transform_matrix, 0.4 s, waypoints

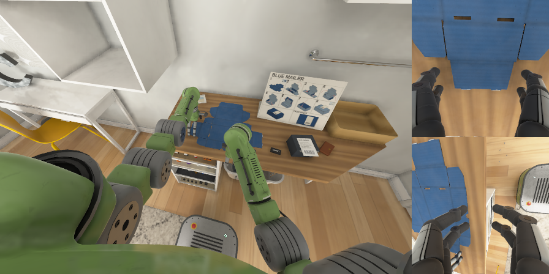R 470 -57 106, 27 0 -96, -96 0 -27, 44, tips 18 -30 146, 18 30 147, -18 30 147, -18 -30 147. L 678 211 26, -1 0 -100, -100 -1 1, 126, tips 18 81 142, 18 -80 143, -18 -80 143, -18 81 142. Base. Camera 105 -31 734, 57 17 -81, 24 -97 -3
right matrix: 0.000 -0.964 0.265 0.470 -1.000 0.001 0.002 -0.057 -0.002 -0.265 -0.964 0.106; gripper: 0.044; thumb: 0.018 -0.030 0.146; index: 0.018 0.030 0.147; middle: -0.018 0.030 0.147; ring: -0.018 -0.030 0.147
left matrix: 0.008 -1.000 -0.006 0.678 -1.000 -0.008 0.000 0.211 0.000 0.006 -1.000 0.026; gripper: 0.126; thumb: 0.018 0.081 0.142; index: 0.018 -0.080 0.143; middle: -0.018 -0.080 0.143; ring: -0.018 0.081 0.142
base: 0.000 0.000 0.000

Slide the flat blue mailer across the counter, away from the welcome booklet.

right matrix: 0.000 -0.964 0.265 0.469 -1.000 0.001 0.002 -0.057 -0.002 -0.265 -0.964 0.106
left matrix: 0.007 -1.000 0.000 0.678 -1.000 -0.007 0.001 0.211 -0.001 0.000 -1.000 0.002; index: 0.018 -0.081 0.142; middle: -0.018 -0.081 0.142; ring: -0.018 0.082 0.142
